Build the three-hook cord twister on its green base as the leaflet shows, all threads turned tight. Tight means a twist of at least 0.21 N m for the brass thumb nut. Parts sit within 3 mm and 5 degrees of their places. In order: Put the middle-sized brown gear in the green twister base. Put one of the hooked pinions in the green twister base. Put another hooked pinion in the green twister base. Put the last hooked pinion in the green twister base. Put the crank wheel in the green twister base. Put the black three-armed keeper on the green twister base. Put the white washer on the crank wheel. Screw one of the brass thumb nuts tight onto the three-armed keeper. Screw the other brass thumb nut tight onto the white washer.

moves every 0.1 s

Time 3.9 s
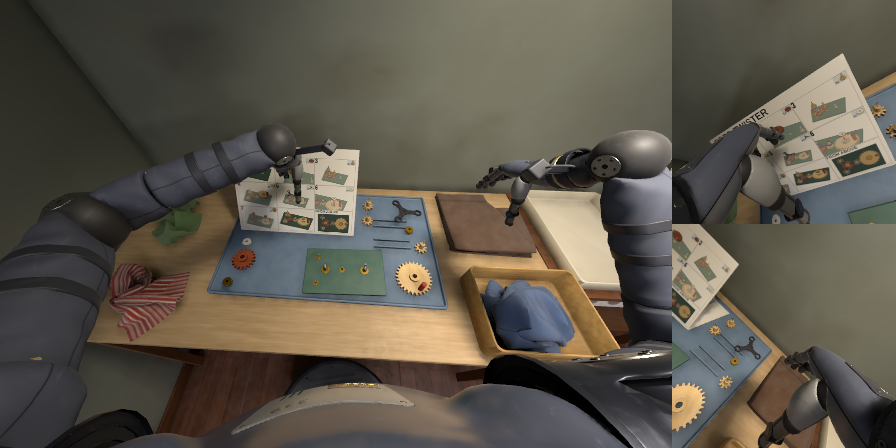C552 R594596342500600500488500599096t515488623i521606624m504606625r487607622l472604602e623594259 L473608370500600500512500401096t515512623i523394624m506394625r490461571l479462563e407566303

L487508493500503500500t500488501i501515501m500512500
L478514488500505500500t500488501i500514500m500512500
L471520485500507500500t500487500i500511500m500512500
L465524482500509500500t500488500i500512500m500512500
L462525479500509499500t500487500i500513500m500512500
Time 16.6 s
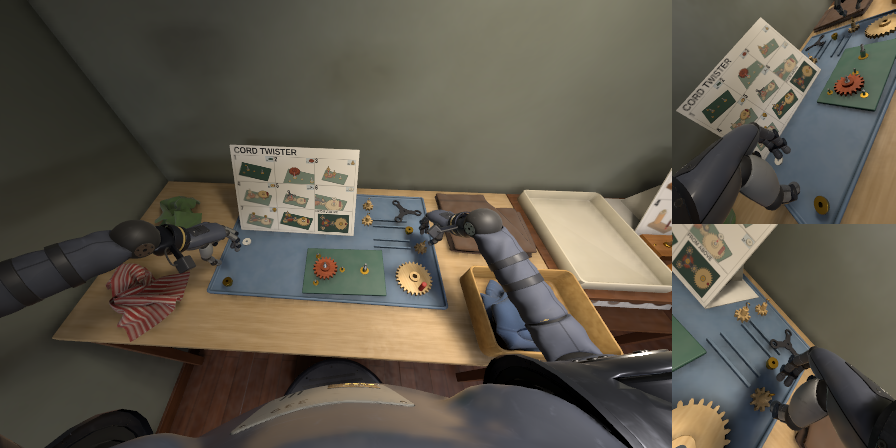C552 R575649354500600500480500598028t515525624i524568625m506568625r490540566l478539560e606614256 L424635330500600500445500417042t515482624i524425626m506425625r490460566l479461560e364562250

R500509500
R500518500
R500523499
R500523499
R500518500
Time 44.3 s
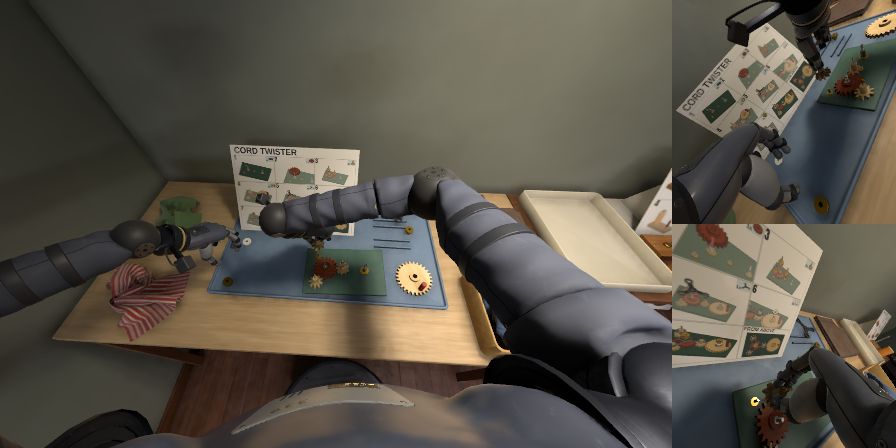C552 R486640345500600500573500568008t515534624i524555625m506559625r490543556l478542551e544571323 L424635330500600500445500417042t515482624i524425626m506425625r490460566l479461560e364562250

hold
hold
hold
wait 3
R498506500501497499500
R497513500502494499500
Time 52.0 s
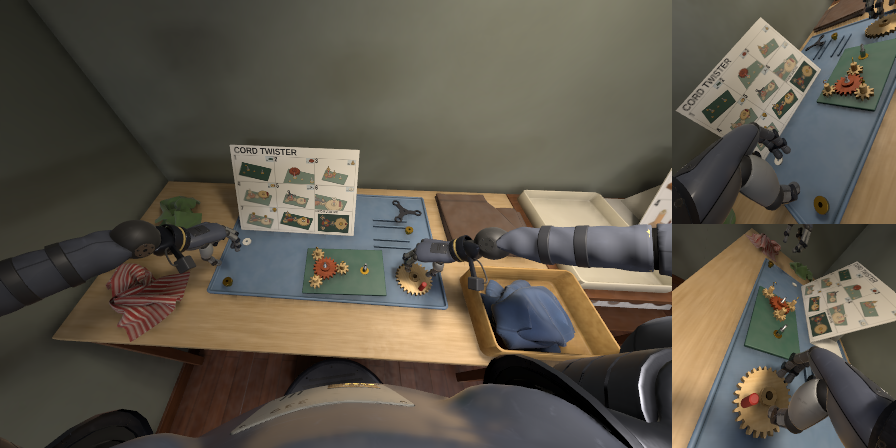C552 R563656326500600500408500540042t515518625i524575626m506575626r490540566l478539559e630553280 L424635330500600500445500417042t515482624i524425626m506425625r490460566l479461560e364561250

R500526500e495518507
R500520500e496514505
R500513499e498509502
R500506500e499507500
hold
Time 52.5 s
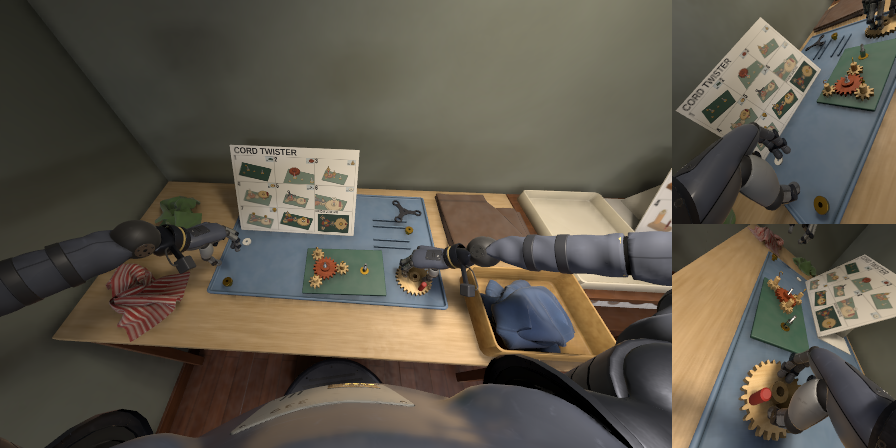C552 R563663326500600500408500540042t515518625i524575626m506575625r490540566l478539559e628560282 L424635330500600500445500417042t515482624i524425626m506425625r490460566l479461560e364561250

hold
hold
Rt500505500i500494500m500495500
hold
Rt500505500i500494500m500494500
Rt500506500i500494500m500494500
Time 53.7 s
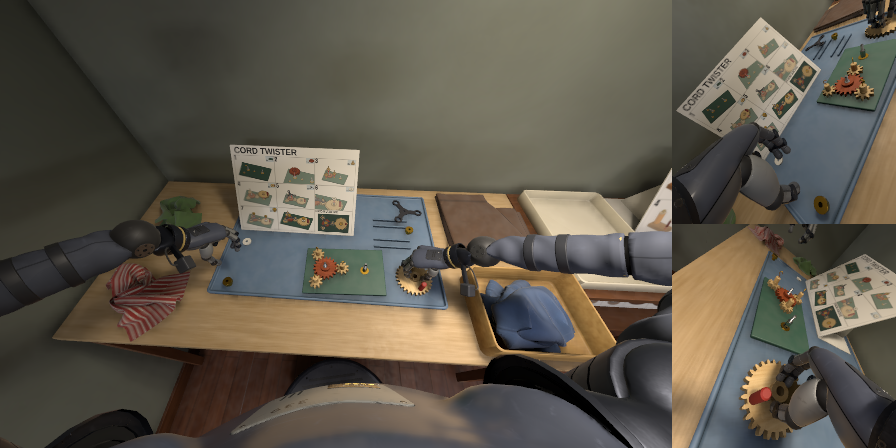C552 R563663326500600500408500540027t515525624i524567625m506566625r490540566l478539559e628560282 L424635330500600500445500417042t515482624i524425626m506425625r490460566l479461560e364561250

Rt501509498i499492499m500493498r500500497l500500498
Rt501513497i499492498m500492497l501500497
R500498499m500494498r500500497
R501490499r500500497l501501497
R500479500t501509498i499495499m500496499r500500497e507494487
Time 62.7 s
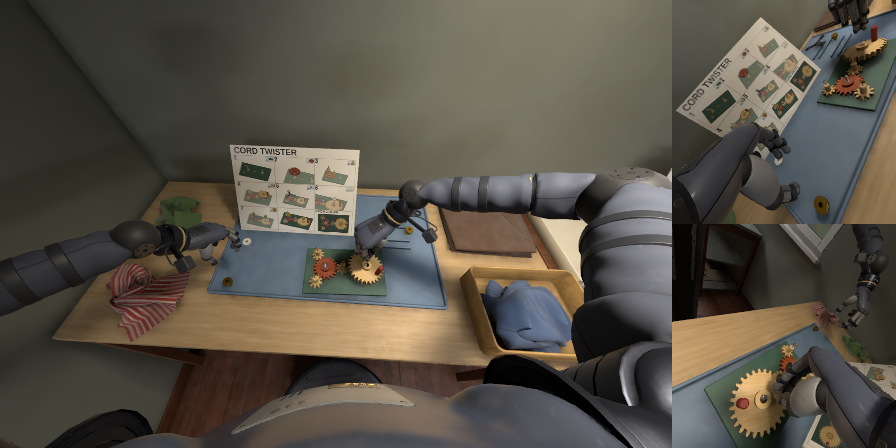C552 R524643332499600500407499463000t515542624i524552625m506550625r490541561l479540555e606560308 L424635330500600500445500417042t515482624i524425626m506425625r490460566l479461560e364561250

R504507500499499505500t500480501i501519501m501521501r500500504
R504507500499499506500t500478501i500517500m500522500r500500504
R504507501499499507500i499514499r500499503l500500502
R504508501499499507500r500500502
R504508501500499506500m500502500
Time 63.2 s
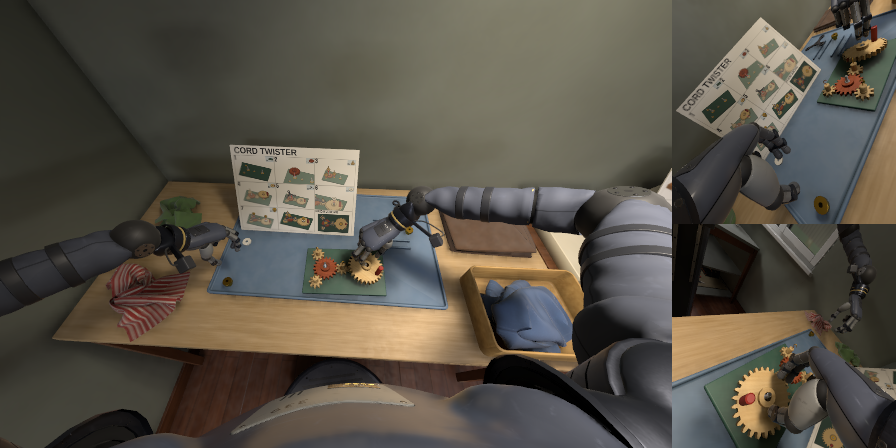C552 R525647333487599498409487461041t515519625i524574625m506575625r491540565l479540558e609566305 L424635330500600500445500417042t515482624i524425626m506425625r490460566l479461560e364561250

R503508500500499505500l500499501
R502508499499500504500
R500509499
R499510500l500500501
R498510500500499500500
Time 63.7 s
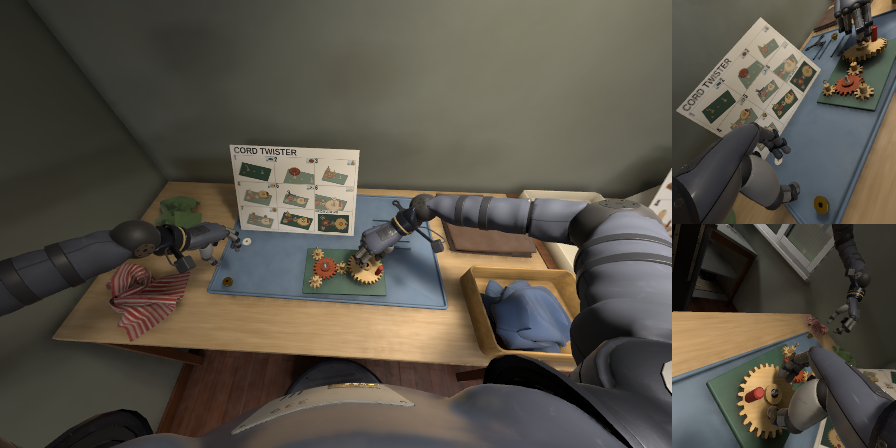C552 R526651332481598497410482461043t515518625i524575625m506575625r491540566l478539559e609571303 L424635330500600500445500417042t515482624i524425626m506425625r490460566l479461560e364561250

R498509500
R498508499
R499506499
R499505500
R499504500
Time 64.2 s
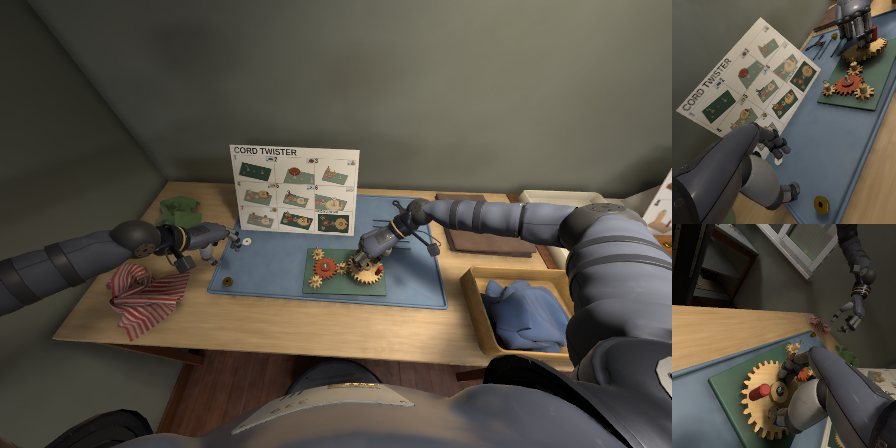C552 R525656332481598497410482460043t515518625i524575625m506575625r490540566l478539560e607574304 L424635330500600500445500417042t515482624i524425626m506425625r490460566l479461560e364561250

Re499497502
hold
hold
Rt500501500
Rt500506500i500496500m500495500
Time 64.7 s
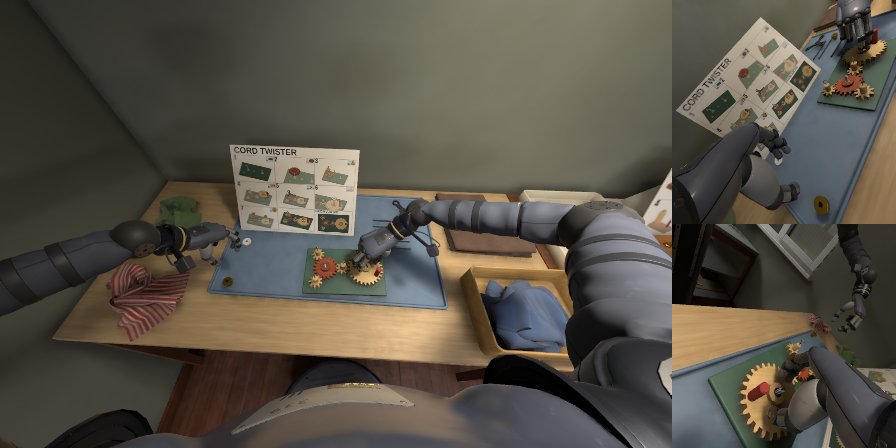C552 R525656332481598497410482460042t515518625i524575625m506575625r490540566l478539560e607573305 L424635330500600500445500417042t515482624i524425626m506425625r490460566l479461560e364561250

hold
Rt500505500i500496500m500495500
Rt500505500i500496500m500495500
Rt500504500i500496500m500495500
Rt500505500i500496500m500495500
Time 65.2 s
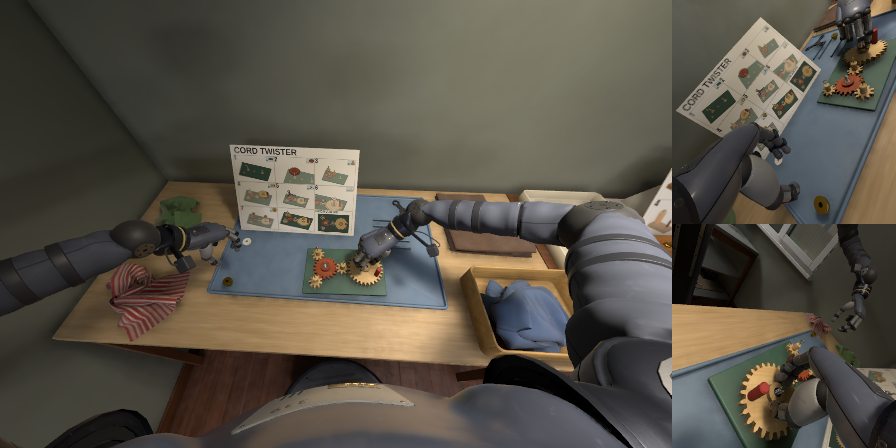C552 R525656332481598497410482460026t515526625i524568625m506567625r490540566l478539560e607573304 L424635330500600500445500417042t515482624i524425626m506425625r490460566l479461560e364561250

Rt500505500i500496500m500495500
Rt500505500i500496500m500495500
Rt500505500i500496500m500495500
Rt499505500i500496500m500495500
Rt499505500i500496500m500495500
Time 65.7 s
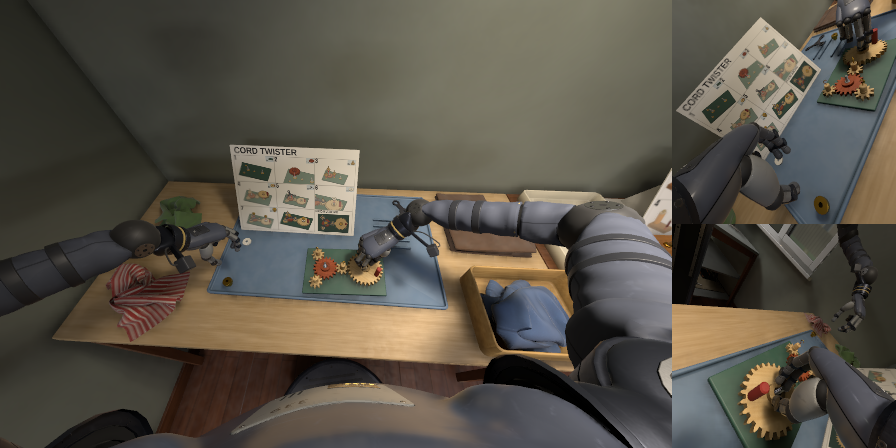C552 R525656332481598497410482460012t515534625i524562625m506559625r490540566l478539560e607573304 L424635330500600500445500417042t515482624i524425626m506425625r490460566l479461560e364561250

Rt500505500i500496500m500495500
Rt500505500i500496500m500500499
Ri500496500m500501499
Rt500500499i500496500
Rt500500499i500495500
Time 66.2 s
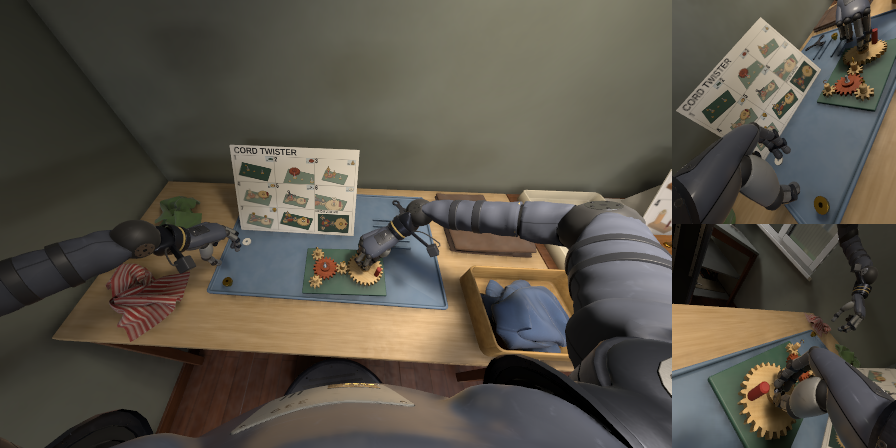C552 R525656332482598497410482460006t515537625i524556625m506559625r490540566l478539560e607573304 L424635330500600500445500417042t515482624i524425626m506425625r490460566l479461560e364561250

Ri500495500
Ri500495500
Rt501505499i499499499m500499500l501500499
Rt501509497i499499498m500497498r500500497l501500498
Rt501512496i499498498m500495498l501500497
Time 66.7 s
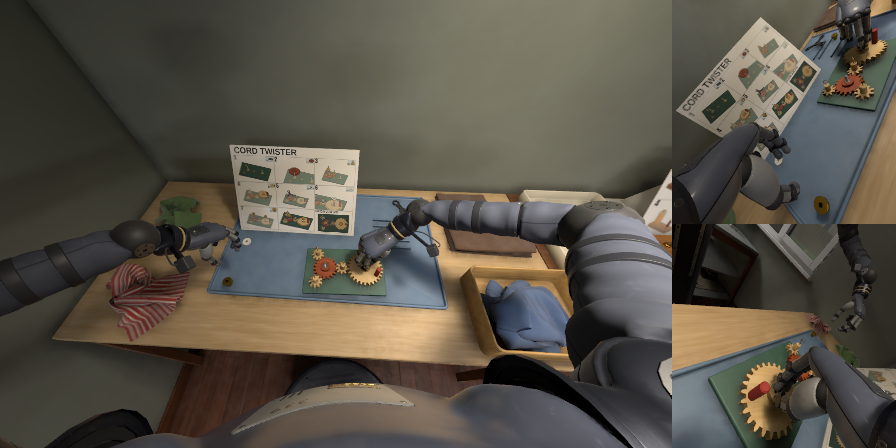C552 R525656332482598497410482460003t515537624i523552624m507559625r491540564l479539558e607573304 L424635330500600500445500417042t515482624i524425626m506425625r490460566l479461560e364561250

hold
R499499500500500499500r499500497l500500498
R498499499501500497500l500500498
R497499499501500495500r500500497l500500498
R497499499501500494500r500500497l501501498
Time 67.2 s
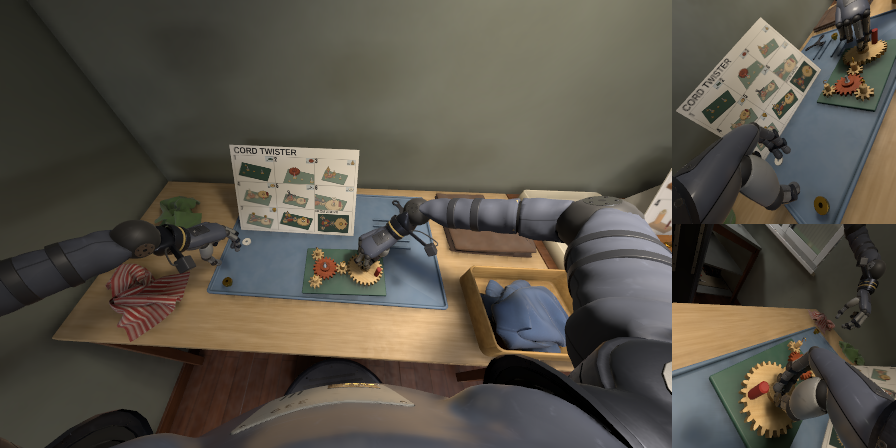C552 R525656332487599498409487460001t515538624i523550624m507558624r490540560l479540555e606572306 L424635330500600500445500417042t515482624i524425626m506425625r490460566l479461560e364561250

R496499499501500493500l500501498
R496499498501500493500r500501497l500501498
R496499499501500493500l500500498
R496499499501500495500r500501498l500501498
R497499499501500496500r500501499
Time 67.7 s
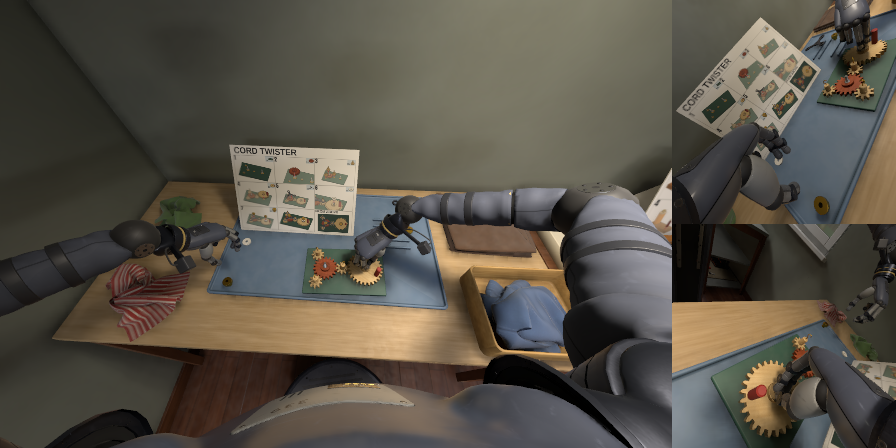C552 R524656332499600500408499460000t515541623i523549623m506556624r490541557l478541552e603568309 L424635330500600500445500417042t515482624i524425626m506425625r490460566l479461560e364561250

hold
Rr499501499
Rr499501499
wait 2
Rt501504499m500499500
Rt500499500m500501500
Rt500498500i500502500m500502500
Rt500497500i500504500m500503500
Rt500497500i500505501m500504500
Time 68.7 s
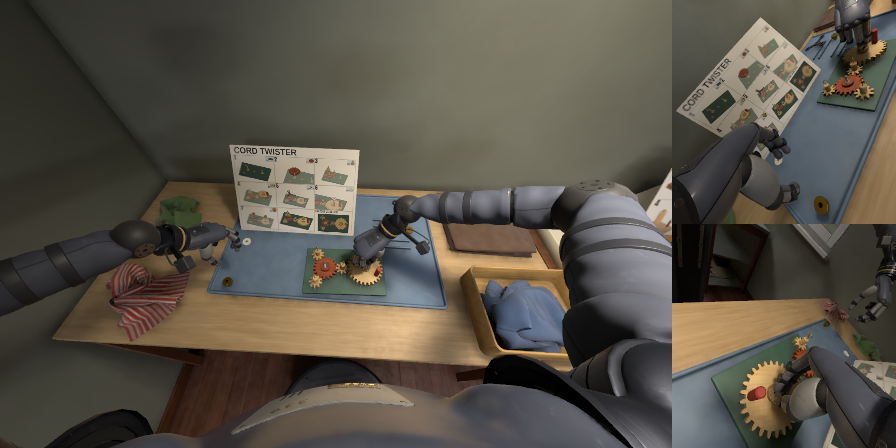C552 R524656332500600500408500460001t515538623i523550623m506558624r490542556l478542551e602567310 L424635330500600500445500417042t515482624i524425626m506425625r490460566l479461560e364561250

Rt500491500i502514501m500509500r500499502l500499502
Rt500481500i501525501m500517501r500499504l501498503
Rt500483501i501523501m500513501r501497505l501498506
Ri500512501m500508501r500499506l500500504
Rl500500502
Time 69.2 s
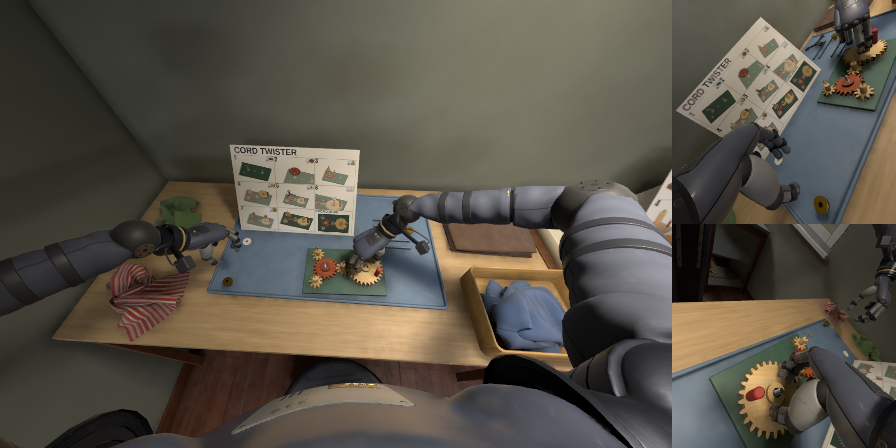C552 R524656332500600500408500460041t514520624i524577625m507574625r490540562l479540556e602567310 L424635330500600500445500417042t515482624i524425626m506425625r490460566l479461560e364561250

Rr500501503l500500502
Rr500500502
Rr500500502
Rl500500501
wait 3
Rl501499501
hold
R500500500500500501500
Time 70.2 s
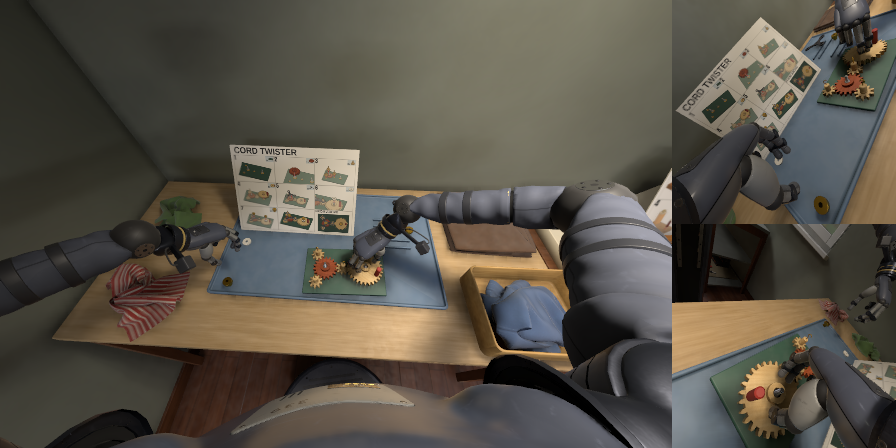C552 R524656332500600500408500460042t514519624i524576625m507575625r490540566l479539560e602567310 L424635330500600500445500417042t515482624i524425626m506425625r490460566l479461560e364561250

R501500500500500502500
R501500500500500503500
R501500500500500503500
R501501500500500503500
R501502500500500503500
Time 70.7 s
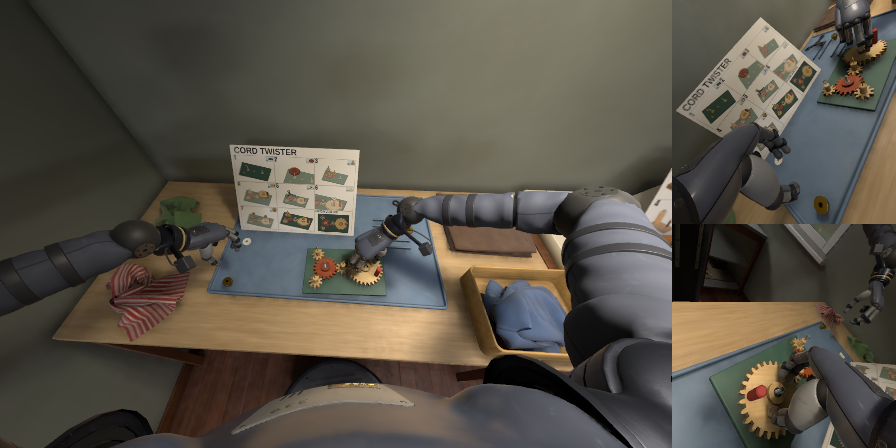C552 R524656332495600500409495460042t514519624i524576625m507575625r490540566l479539560e604569308 L424635330500600500445500417042t515482624i524425626m506425625r490460566l479461560e364561250

R501503500500500503500
R501503500
R501504499500500502500
R500504500
R500503500
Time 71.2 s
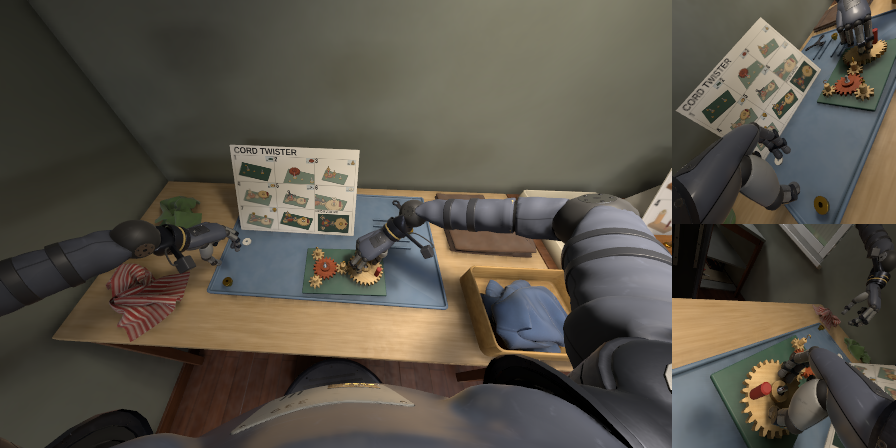C552 R524658332491600500409492460042t514519624i524576625m507575625r490540566l479539560e605571307 L424635330500600500445500417042t515482624i524425626m506425625r490460566l479461560e364561250

hold
hold
R500500500
R500501500t501500500
R500502500
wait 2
Rt500505500i500496500m500495500
hold
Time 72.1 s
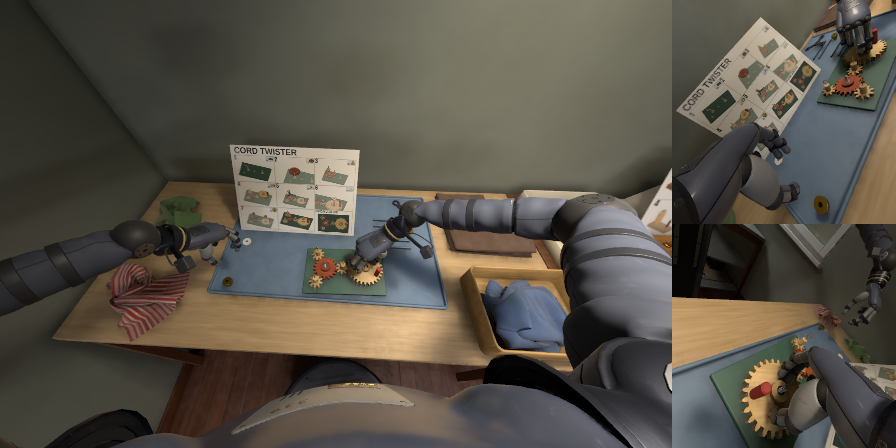C552 R524658332491600500409492460039t515519624i524574625m507572625r490540566l479539560e605572307 L424635330500600500445500417042t515482624i524425626m506425625r490460566l479461560e364561250

Ri500495500m500495500
Rt500505500i500496500m500495500
Rt500505500i500496500m500495500
Rt500505500i500495500m499500500
Rt500506500i500496500m500501500
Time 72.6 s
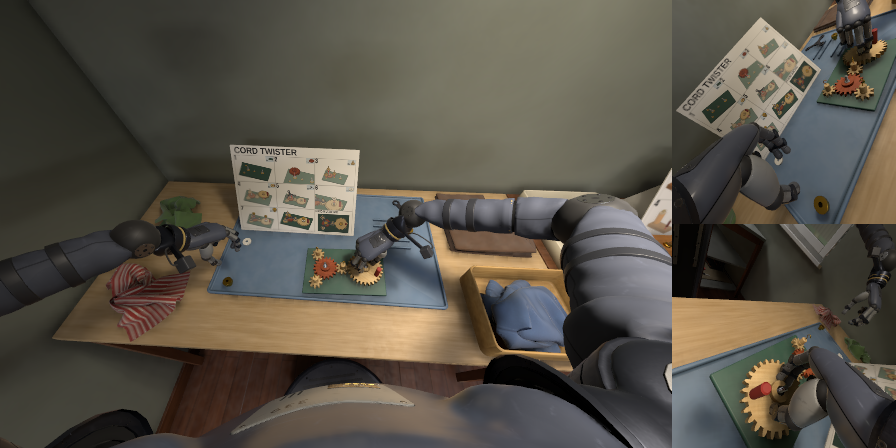C552 R524658332491600500409492460031t515523625i524568625m506569626r490540566l479539560e605571307 L424635330500600500445500417042t515482624i524425626m506425625r490460566l479461560e364561250

R500502500t500506500i499500500
Rt500507500
Rt500507500
Rt500508499
Rt500509499
Rt500509499
Rt500506498i500498499m500498499
Rt501509497i500495499m500495498r500500498l500501498
Rt501513496i499493499m500493498r500500497l501500497
Rt501514496l501500497
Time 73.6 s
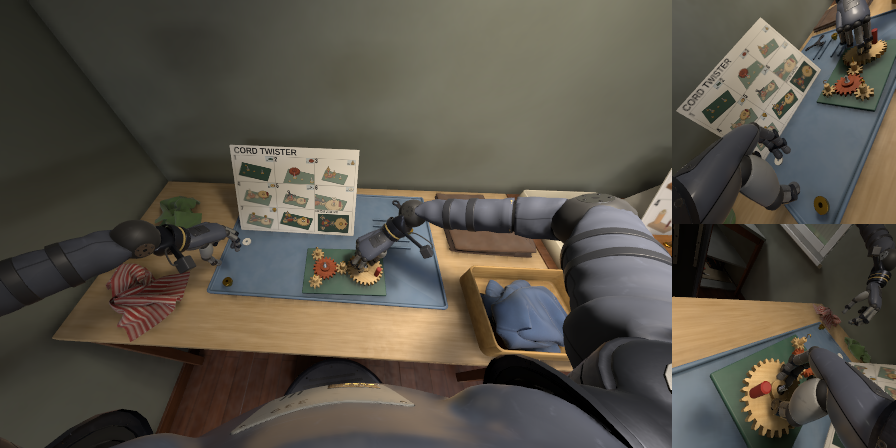C552 R524658333491600500409492460025t515529625i524569625m507568625r490540564l479539558e604571307 L424635330500600500445500417042t515482624i524425626m506425625r490460566l479461560e364561250

Ri499494499m500495499r500500497l501500497
Rr500500497
Rl500500498
Rr500500497l500500498
R499502499500499499500
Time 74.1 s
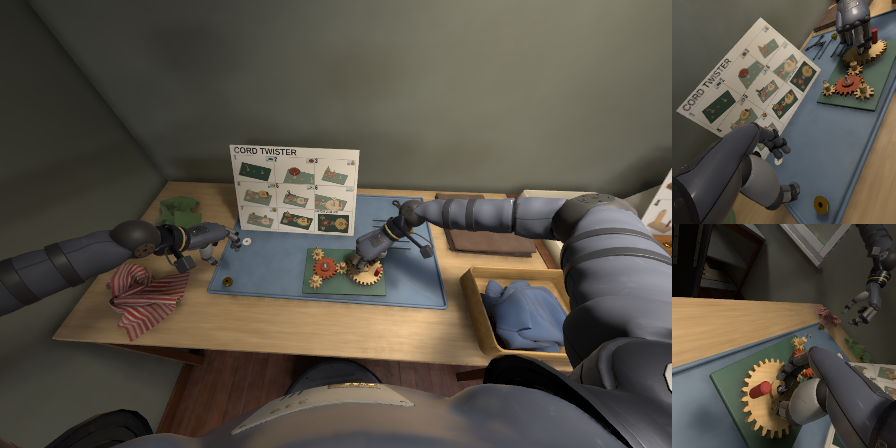C552 R524658333491600500409492460024t515529625i523568625m507568625r490540560l479539554e604571307 L424635330500600500445500417042t515482624i524425626m506425625r490460566l479461560e364561250

R499501499500498498500r500501497l500501498
R499500499500497497500
R498499499501496496500
R498498499501495495500r500501499l500501499e492492508
R498497499501496495500
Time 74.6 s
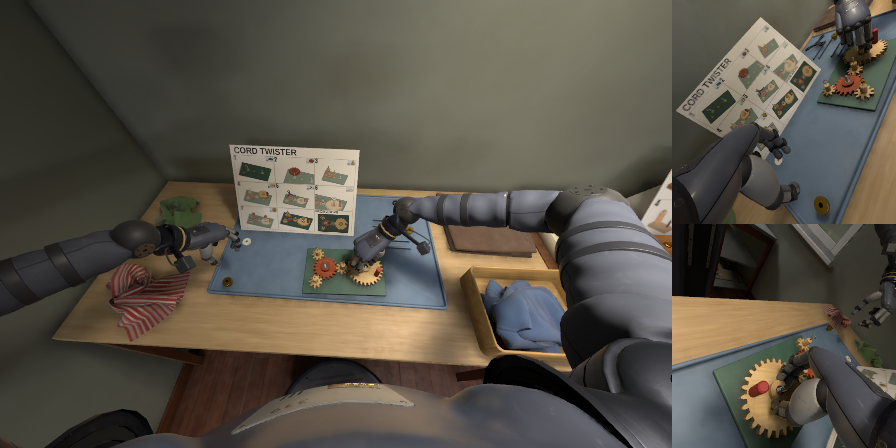C552 R524658332498600501411499454024t515529625i523568625m507567625r490541557l478541552e602569310 L424635330500600500445500417042t515482624i524425626m506425625r490460566l479461560e364561250

R499499499500497497500
R499503499m500497499r499501499l500501499
R499506499
R500508499
R500509499
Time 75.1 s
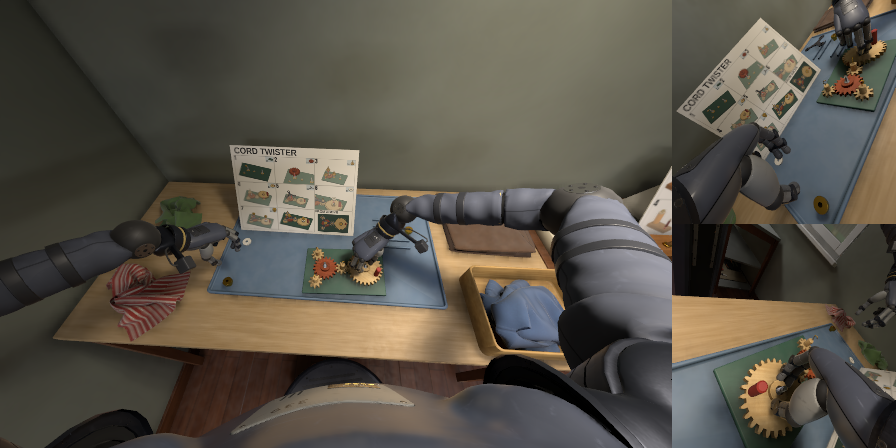C552 R524658333499600501412500453024t515528625i523568625m507566625r490542556l478542551e600569312 L424635330500600501445500417042t515482624i524425626m506425625r490460566l479461560e364562251

R500509499500500499500
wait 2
R501507499t502521494i499493499m499495498r500501500
R501505499t502526492i499491498m499492497
R500503499t502526491i499490497
R500501499
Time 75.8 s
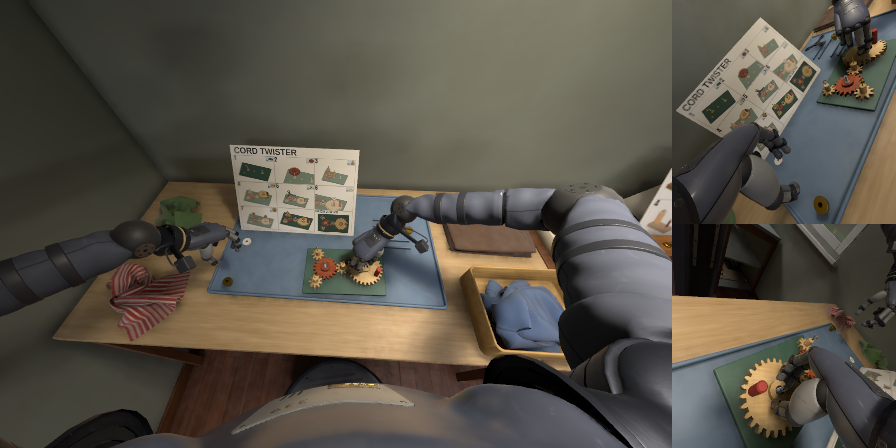C552 R524658333500600501412500453023t515529625i523568625m506566624r490543556l478542551e600569311 L424635330500600500445500417042t515482624i524425626m506425625r490460566l479461560e364561250

R500499499500498500500i499489497
R500498499500497500500
R499498498500496500500
R499498498500495500500
R501501498500494500500e495498504
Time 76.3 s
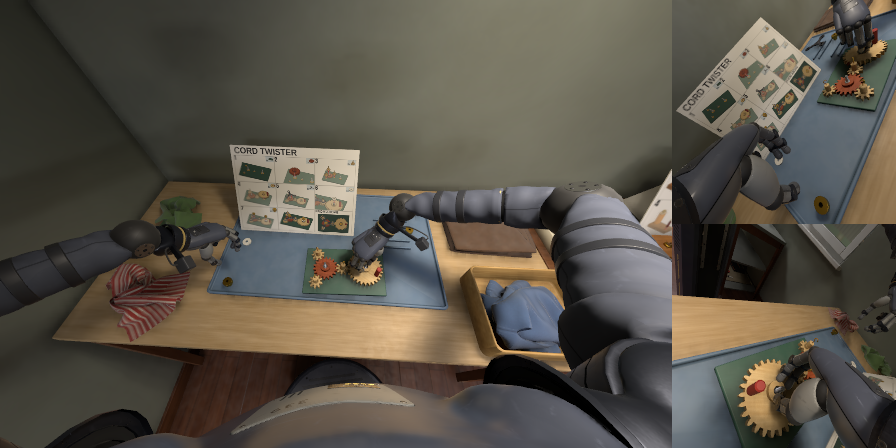C552 R524657333500600501415501448015t515536623i524567625m505564624r490543556l478542551e600569311 L424635330500600500445500417042t515482624i524425626m506425625r490460566l479461560e364561250

R501501498500495500500
hold
R501501498500498500500
hold
hold
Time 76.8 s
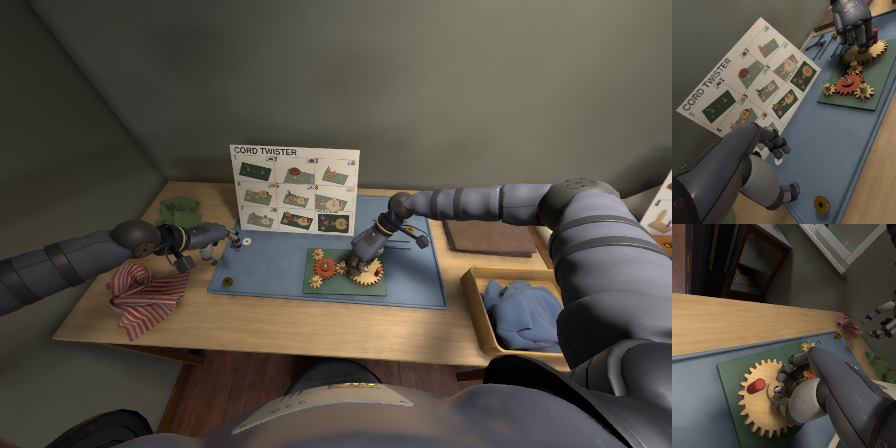C552 R524657333500600502417501444015t516535623i524567625m505564624r490543556l478542551e599568312 L424635330500600500445500417042t515482624i524425626m506425625r490460566l479461560e364561250

Rt501516494i499492498m501496498l500500501
Rt500504498i500498499m501501499r500500503
Rt499490501i500504500m501507501r500498507l501499504
Rt499485501i500506501m501509502r500498508l501498505
Rt499484501i500507501m500508502
Rt500486501i500504501r500499503
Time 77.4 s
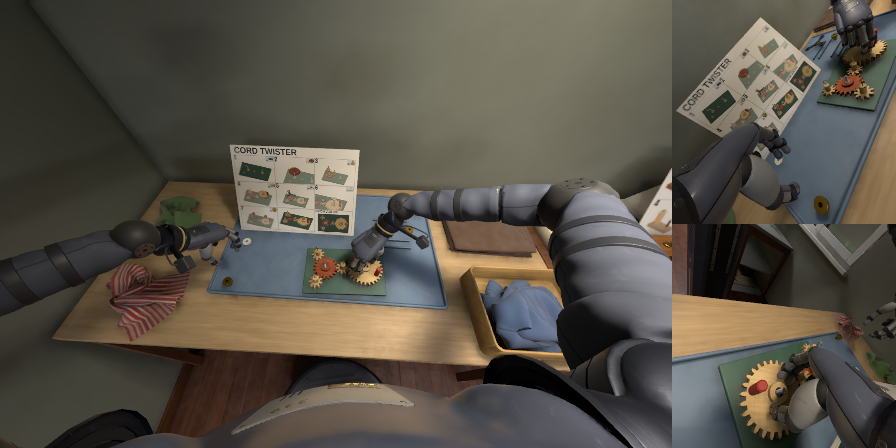C552 R524657332500600502417501444037t515521624i524573626m506573625r490541565l478540556e598568312 L424635330500600500445500417042t515482624i524425626m506425625r490460566l479461560e364561250

R500500501t500496500i500501500l500500502
Rt500501500r500500501
Rr500500501l500500502
R500499500
hold
R500499500l501499501
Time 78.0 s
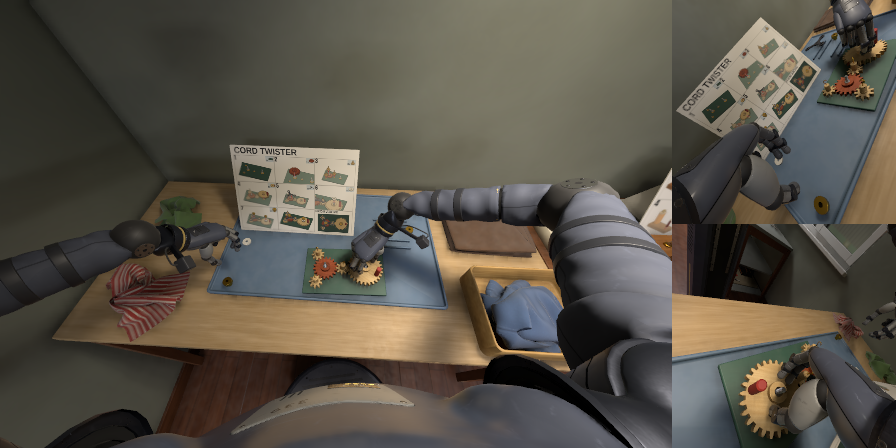C552 R524657332500600502417501444039t515520624i524573626m506573625r490540566l478540559e598568312 L424635330500600500445500417042t515482624i524425626m506425625r490460566l479461560e364561250

R502497500
R504493498
R507492496499500502500
R511494494499500503500
R514497493500500504500
